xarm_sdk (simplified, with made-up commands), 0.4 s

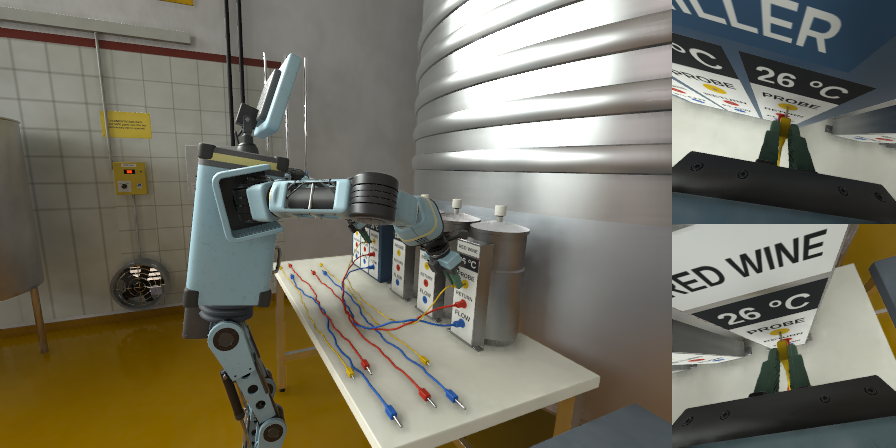R 580 -370 199, 55 -1 -83, -2 -100 0, 13. L 581 228 199, 55 1 -83, 2 -100 0, 13. Base. Camera -92 -1095 546, 35 92 -18, 93 -36 1
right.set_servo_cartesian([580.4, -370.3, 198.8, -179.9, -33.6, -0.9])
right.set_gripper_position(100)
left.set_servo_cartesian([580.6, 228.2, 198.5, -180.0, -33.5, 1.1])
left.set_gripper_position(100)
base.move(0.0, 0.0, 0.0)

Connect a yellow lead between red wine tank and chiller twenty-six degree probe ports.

right.set_servo_cartesian([590.2, -370.8, 198.3, -180.0, -34.0, -0.8])
right.set_gripper_position(0)
left.set_servo_cartesian([591.7, 228.1, 198.6, -180.0, -33.6, 1.1])
left.set_gripper_position(1)
base.move(-0.2, 0.0, 0.0)
